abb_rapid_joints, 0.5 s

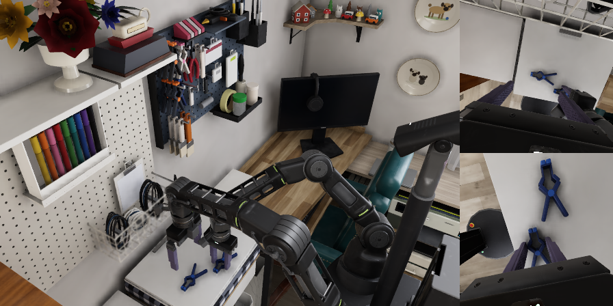R joints -25 47 10 85 -28 63 -42, 505 66 908, 0 0 -100, 100 1 0, 45. L joints -31 27 -30 78 -7 80 5, 549 199 1067, 0 0 -100, 0 -100 0, 110. Torso joints 537. Camera -4 835 2064, 42 -69 -59, -85 -53 0
T_ROB_R: MoveAbsJ [-25.1,47.0,10.1,85.1,-27.6,62.7,-42.0], vmax, fine, tool0;
T_ROB_R: g_MoveTo 45.0;
T_ROB_L: MoveAbsJ [-31.1,26.6,-30.2,78.1,-7.1,79.8,4.8], vmax, fine, tool0;
T_ROB_L: g_MoveTo 110.0;
Set_torso [537.0];

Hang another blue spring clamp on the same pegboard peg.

T_ROB_R: MoveAbsJ [-25.2,44.2,10.6,86.0,-26.9,63.1,-41.4], vmax, fine, tool0;
T_ROB_R: g_MoveTo 31.8;
T_ROB_L: MoveAbsJ [-31.1,26.5,-30.2,78.2,-7.2,79.8,4.8], vmax, fine, tool0;
